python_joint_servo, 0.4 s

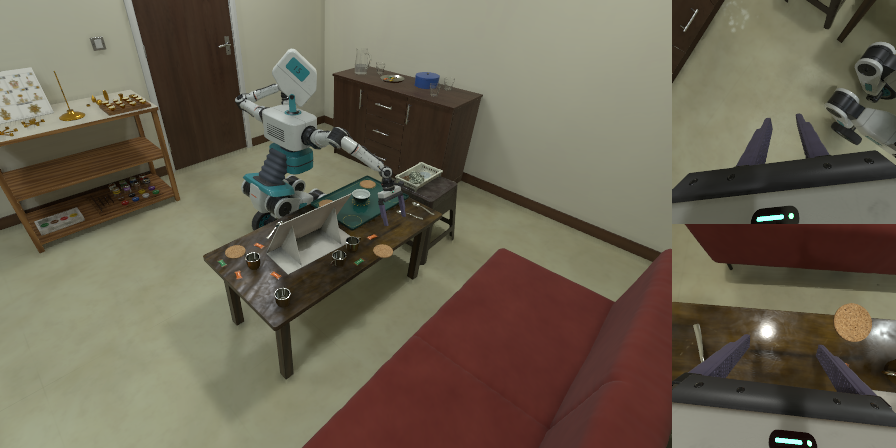R joints 39 125 -88 86 103 -40 60, 87 -812 78, -2 -39 -92, -100 8 -1, 124. L joints 108 90 -82 129 108 -95 -3, 335 330 219, 18 -19 -96, -71 -71 0, 45. Torso joints 27. Base. Camera -1298 -1760 1245, 57 57 -59, 72 -70 2
right.servo_j([0.687, 2.189, -1.535, 1.498, 1.795, -0.705, 1.044])
right.gripper.move(0.124)
left.servo_j([1.886, 1.576, -1.429, 2.257, 1.887, -1.655, -0.049])
left.gripper.move(0.045)
torso.move(0.027)
base.move(0.000, 0.000, 0.000)

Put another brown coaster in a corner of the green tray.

right.servo_j([0.679, 2.108, -1.698, 1.203, 1.883, -0.755, 1.267])
left.servo_j([1.886, 1.575, -1.429, 2.257, 1.886, -1.656, -0.048])
